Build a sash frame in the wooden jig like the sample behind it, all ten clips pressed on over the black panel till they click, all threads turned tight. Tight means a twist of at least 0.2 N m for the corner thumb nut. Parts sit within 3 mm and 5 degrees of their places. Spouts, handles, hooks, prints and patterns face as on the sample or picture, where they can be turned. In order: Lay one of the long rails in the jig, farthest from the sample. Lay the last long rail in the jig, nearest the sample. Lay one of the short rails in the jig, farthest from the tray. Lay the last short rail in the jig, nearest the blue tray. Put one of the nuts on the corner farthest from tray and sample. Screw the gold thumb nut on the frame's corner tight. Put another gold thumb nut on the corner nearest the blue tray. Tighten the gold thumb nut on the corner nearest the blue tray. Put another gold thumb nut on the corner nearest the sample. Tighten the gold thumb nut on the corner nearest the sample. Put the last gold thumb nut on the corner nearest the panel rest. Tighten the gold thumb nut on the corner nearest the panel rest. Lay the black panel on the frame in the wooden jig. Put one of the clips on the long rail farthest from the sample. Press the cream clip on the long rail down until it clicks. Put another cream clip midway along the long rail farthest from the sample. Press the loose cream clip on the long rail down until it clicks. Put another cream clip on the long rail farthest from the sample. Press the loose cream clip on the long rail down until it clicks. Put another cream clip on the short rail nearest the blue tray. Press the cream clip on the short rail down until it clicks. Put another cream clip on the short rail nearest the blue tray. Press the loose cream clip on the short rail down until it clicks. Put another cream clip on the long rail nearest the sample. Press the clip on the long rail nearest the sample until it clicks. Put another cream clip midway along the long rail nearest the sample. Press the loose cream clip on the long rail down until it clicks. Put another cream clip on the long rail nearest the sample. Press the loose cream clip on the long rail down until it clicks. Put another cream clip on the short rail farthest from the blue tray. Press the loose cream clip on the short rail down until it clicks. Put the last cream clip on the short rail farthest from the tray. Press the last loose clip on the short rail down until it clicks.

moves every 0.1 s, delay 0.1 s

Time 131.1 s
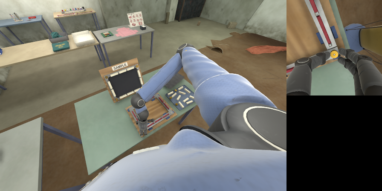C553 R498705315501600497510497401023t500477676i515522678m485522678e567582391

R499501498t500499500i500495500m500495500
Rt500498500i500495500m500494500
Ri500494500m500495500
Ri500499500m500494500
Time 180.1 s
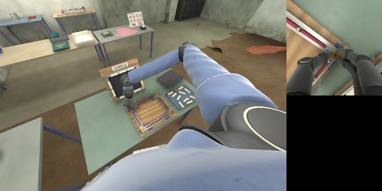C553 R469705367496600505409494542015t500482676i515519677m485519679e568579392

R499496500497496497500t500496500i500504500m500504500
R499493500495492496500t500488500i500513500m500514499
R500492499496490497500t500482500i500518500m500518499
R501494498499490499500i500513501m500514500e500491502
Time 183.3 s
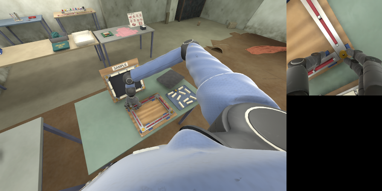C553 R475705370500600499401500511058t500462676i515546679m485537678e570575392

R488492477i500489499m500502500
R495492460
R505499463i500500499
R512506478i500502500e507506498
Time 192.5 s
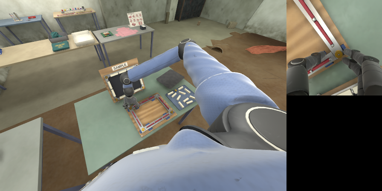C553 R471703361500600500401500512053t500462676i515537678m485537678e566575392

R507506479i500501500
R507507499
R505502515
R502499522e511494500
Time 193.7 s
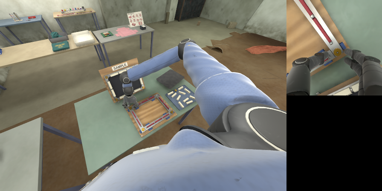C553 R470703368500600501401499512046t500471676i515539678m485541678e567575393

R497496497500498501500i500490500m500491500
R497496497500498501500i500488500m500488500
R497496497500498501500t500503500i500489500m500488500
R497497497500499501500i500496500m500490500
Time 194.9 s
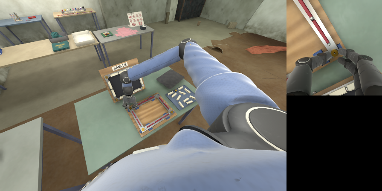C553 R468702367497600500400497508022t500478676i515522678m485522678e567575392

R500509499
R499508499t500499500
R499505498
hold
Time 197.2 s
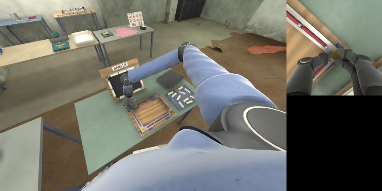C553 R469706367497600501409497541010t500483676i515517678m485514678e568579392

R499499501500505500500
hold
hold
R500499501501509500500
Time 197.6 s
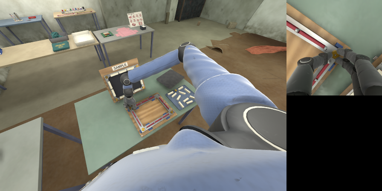C553 R469706367497600501412497547010t500483676i515516678m485514678e568579392

R501499502501516500500
R501499502500519500500
R502499503500520500500
R503499503500521500500
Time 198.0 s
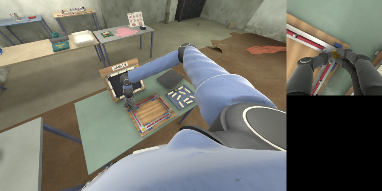C553 R469706367498600502422497563010t500483676i515516678m485514678e568581392

R504499504501520500500
R504499504501513500500
hold
hold
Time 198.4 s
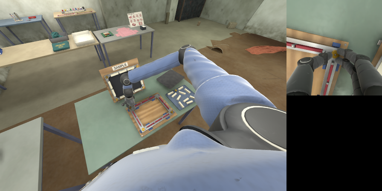C553 R469706367498600502436497576009t500483676i515517678m485513677e569583391

R502499501501502500500t500528486i500476490m500478490e501498500
R500499499501500500500t500510496i500492497m500492497e500497501
R500498499501495500500t500499500i500501500m500501500
R500497500501490500500t500498500i500502500m500502500
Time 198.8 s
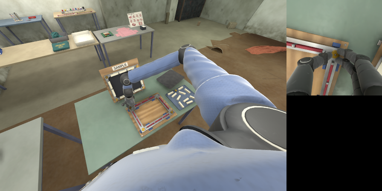C553 R469706367498600502433497575011t500483676i515518678m485515678e568581391

R500495500501487500500t500497500i500502500m500502500
R500492499501485500500t500496499i500503499m500503499
R500493499500485500500t500497500
R499496499500484500500t500499500m500505500
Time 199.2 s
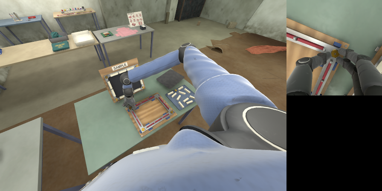C553 R469704367497600502419497559018t500479675i515521678m485517677e569579391

R499497499501480500500t500499501e499493501
R498496499501475500500
R498495499500474499500
R499497499500475499500t500499500m500501500
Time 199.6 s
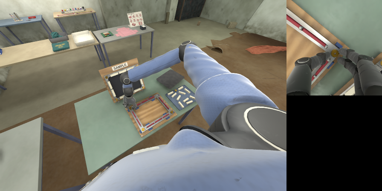C553 R468703367497600501405497531023t500477676i515523678m485521678e568576392

R499501499501482500500
R499506499500490500500
R500508499500496500500
R500507498t500504500i500497500m500497500e500501500
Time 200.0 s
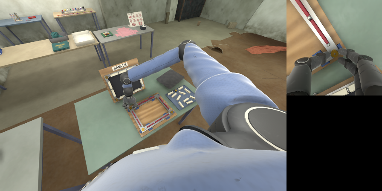C553 R468705368497600500400497508024t500476676i515523678m485522678e567577392

Ri500496500m500496500
Rt500504500i500496500
Rt500504500i500496500m500496500
Rt500499500i500501500m500496500
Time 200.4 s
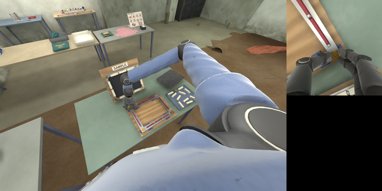C553 R468706367497600501400497508017t500480676i515520678m485517678e566576392

Rm500499500
Rt500514494i500489496m500491496
R499500499t500528487i500477491m500480491
R499500499500501500500t500533483i500474489m500476489
R499499499500508500500t500534481i500473488m500474488
R498499500500515501500t500535480i500472487m500473487
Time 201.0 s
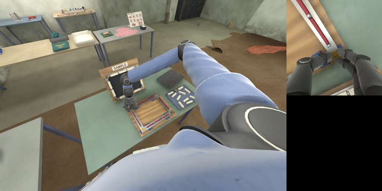C553 R468706367497600501400497509011t500483675i515517677m485516677e566577392

R499499500500519501500
R499499501500520500500i500473487
R499499501501520500500
R500499502501521500500
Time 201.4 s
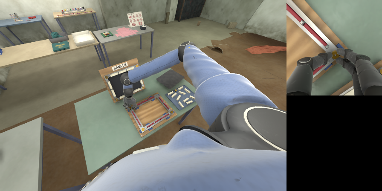C553 R468706367497600501406497533011t500483675i515516677m485516677e567579392

R500499502500522501500
R501499503500521501500e505504498
R501499503501514500500
R501499504501508500500
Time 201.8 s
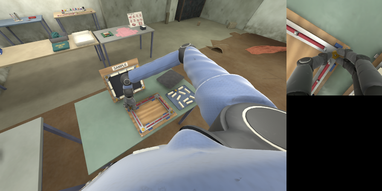C553 R469706367497600502417497556011t500483675i515516677m485516677e568581392

hold
R501499504
Rt500528486i500479491m500478491
R500499502501501500500t500510496i500492497m500492497
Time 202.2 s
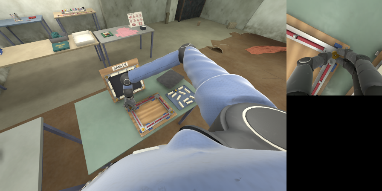C553 R469706367497600502419497558011t500482675i515516677m485516677e568581392

R500499499501500500500t500499500i500501500m500501500
R500498499t500498500i500502500m500501500
R501497499t500498500i500503500m500501500
R500494499
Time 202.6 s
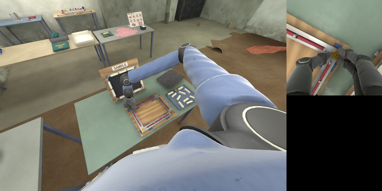C553 R469706367497600502418496557018t500479676i515520678m485519678e568581391

R500492499m500501499
R500489498
R501488499t500498500i500501500m500503500
R506484502500501500500t500497501i500502501
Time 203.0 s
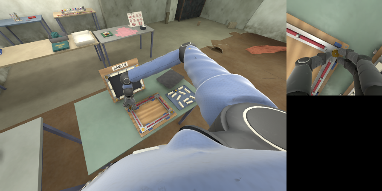C553 R469702367497600503419496558019t500479676i515520677m485520677e569579392

R516481506m500503501
R531484513500503500500t500498501e536485496
R545491519500505500500i500501500e549485492
R553496522500505500500i500501500
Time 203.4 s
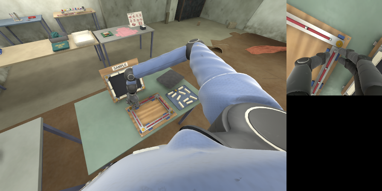C553 R481697372497600503421496561024t500476677i515522678m485523678e583573390

R556498524500506500500t500499500
R556498524500506499500
R557498525500506499500e558492478
R558498525500506500500e555488476
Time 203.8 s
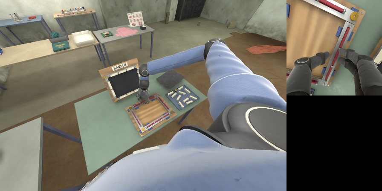C553 R505696383497600503427496568025t500475677i515523678m485523678e607570381

R558499525500506500500
R557499525500505500500
R557499524500505499500
R558498524500506499500e543491472
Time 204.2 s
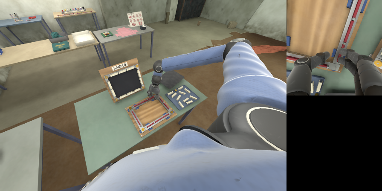C553 R530696393497600502432497574025t500475677i515523678m485523678e629566370

R557498525501506500500e537490473
R557498525501506500500
R557498524501506499500
R558498524500506499500
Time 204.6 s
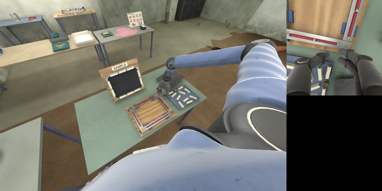C553 R555696404498600503439496579025t500475677i515523678m485523678e644562357

R557499524500506500500e524495477
R558500525501506500500e521495479
R555502524501505499500e518495482
R552507522501505499500
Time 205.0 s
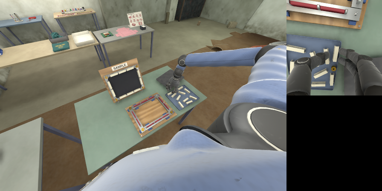C553 R579697415498600503446497584025t500475677i515523678m485523678e653560348

R547510520501505499500
R535510514500504500500
R522507509
R509502504501501499500
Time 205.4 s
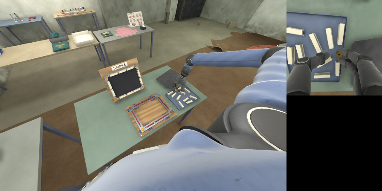C553 R594701422498600503451497587025t500475677i515523678m485523678e655560345

hold
hold
R499499498500500500500
hold
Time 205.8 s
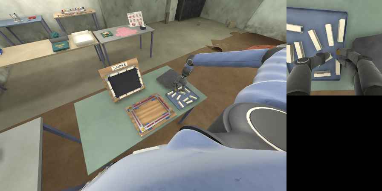C553 R595701422499600503451497587025t500475677i515523678m485523678e656560345

hold
R496499504501500500500
R493500511502501501500
R490502517503501502500
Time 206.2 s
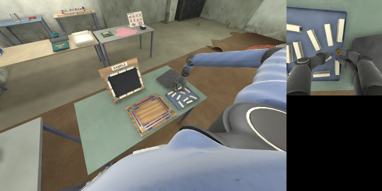C553 R594702424498600504451495587025t500475677i515523678m485523678e654561346

R489503520504501502500
R488503521504501502500e489504511
R489503522504502502500e488503512
R490504519504502502500e489504511
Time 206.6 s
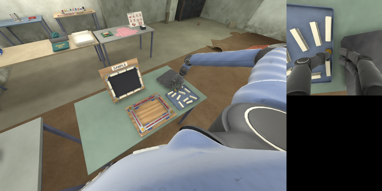C553 R589705434495599509453490588025t500475677i515523678m485523678e650563350

R492506514504501501500
R495506507
R499505501
R502502496
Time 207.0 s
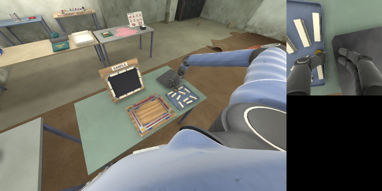C553 R587708438494599512454486588025t500475677i515522678m485523678e648564352

R503500493i500501500
R504499491i500501500
R505499490
R505500489
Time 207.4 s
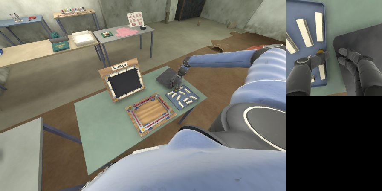C553 R589708436494599513454486588026t500475677i515524678m485523678e650564350

R505499489i500499500
R505499489
R505498490
R504494491499500500500
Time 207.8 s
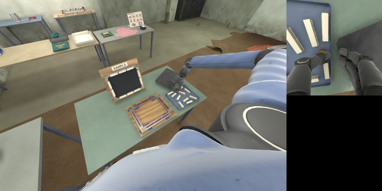C553 R591708432494599513454486588026t500476676i515524678m485523678e653564347

R503490491498500499500
R506490486496500498500i500499500
R510493480494500497500
R511495479494500497500
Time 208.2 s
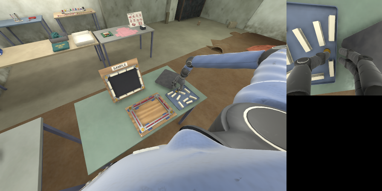C553 R594705426496600507454492588025t500475676i515523678m485523678e655563345

R508496483496500497500
R504497489497500498500
hold
hold
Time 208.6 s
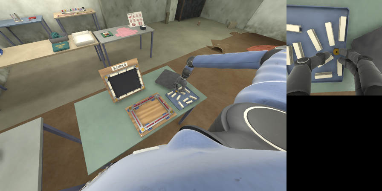C553 R597704422499600503454497589025t500475676i515523678m485523678e655562345

hold
R497499506502500501500t500497500i500503500m500502500
R494499513503499502500e494500507
R491500520504499502500t500498500i500502500m500502500
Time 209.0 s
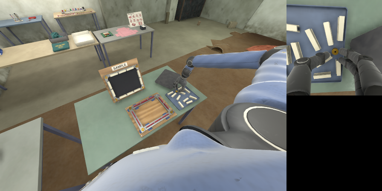C553 R595705425497600505454495588029t500473677i515525678m485524678e654562346

R489500524505499502500
R490502523505499503500
R491503518504499503500
R495504510503500501500
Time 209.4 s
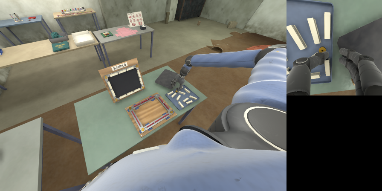C553 R592706435494599510453488587030t500473677i515526678m485525678e652564349

R498505502
R500503496
R501500492
R501499489
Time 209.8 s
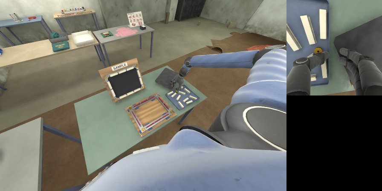C553 R591708435494599512453486587030t500473677i515526678m485525678e652564349

R501498488
R501494491
R502490492499500499500
R505491486496500498500
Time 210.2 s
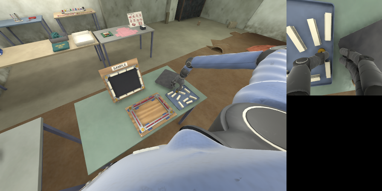C553 R592706431494599512453487587030t500473676i515526678m485525678e654563346

R508493478494500497500
R508495477494500497500e501497499
R507496480495500497500e500497500
R504497488e498497503
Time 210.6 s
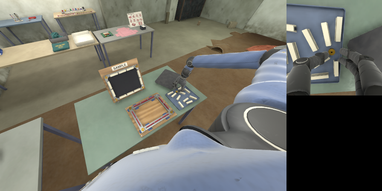C553 R595705423498600504452495588030t500473676i515526678m485525678e655562345

Re498501502
hold
hold
R499503500500498500500
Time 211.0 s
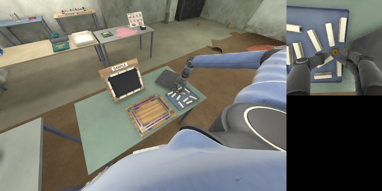C553 R596705422499600503452497588030t500473676i515526678m485525678e655562345

R499507500500497500500t500503499i500498499m500497499
R500511500500497500500t500502500i500498500m500498500
R500513500t500504499i500497499m500497499
R500511499500499500500t500507498i500494499m500494499
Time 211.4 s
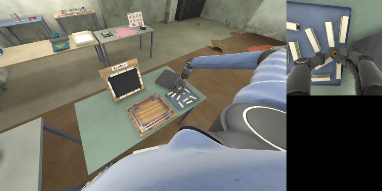C553 R596710422498600503449497586026t500475676i515524678m485523678e654564347

R500507499t500501500i500500501m500499500
Rt500502500i500498500m500498500
R499500498t500501502i500497501m500497501
Rt500502501i500496500
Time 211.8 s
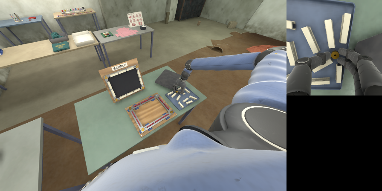C553 R596713422498600503449497586019t500479676i515521678m485520678e653565347

Rt500503501i500496501m500500501
R499500499t500501499i500499499m500499499
Rt500506498i500496498m500495498
Rt500510496i500493497m500492497
Rt500511496i500492497m500492497
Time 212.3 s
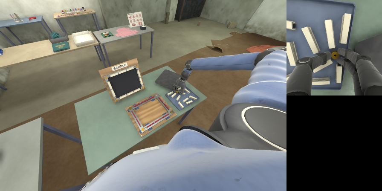C553 R596713422498600502449497586016t500480676i515519678m485518678e653565348

R499498499m500492497
R499494499
R499488498500499500500
R496480497500495500500
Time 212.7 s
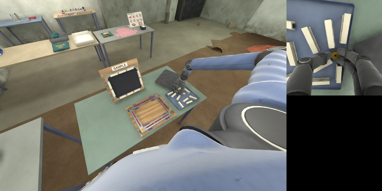C553 R596712422498600503449497586014t500482676i515518677m485518677e653565347

R491475497500488500500
R484476496500478499500e497491505
R479480493500470499500
R475482493500465500500
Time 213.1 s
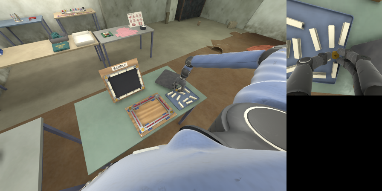C553 R591702421498600502430497571014t500482676i515518677m485518677e654560347

R475484493499462500500
R474488493500462500500
R474490493500462500500e488496513
R474494492500462499500e486495515
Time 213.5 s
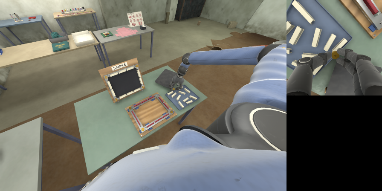C553 R581696419497600501403497524014t500482676i515518677m485518677e651558350

R473497492500461499500
R473499492500461500500
R474498492499462500500
R474498492500462500500
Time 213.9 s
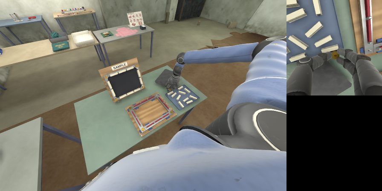C553 R570695416497600499406497467014t500482676i515518677m485518677e645557356

R473498493500462500500e482499516
R474498493500461500500e482495516
R473498493500461500500
R474499492500462500500
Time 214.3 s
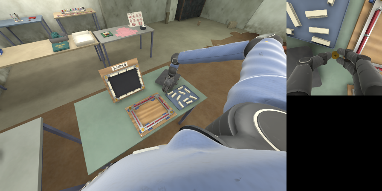C553 R559695413498600497439497421013t500482676i515518677m485518677e638556363

R474498492500462500500
R474500492500462500500
R474501492500462500500e479497515
R473502492500462500500e475496517
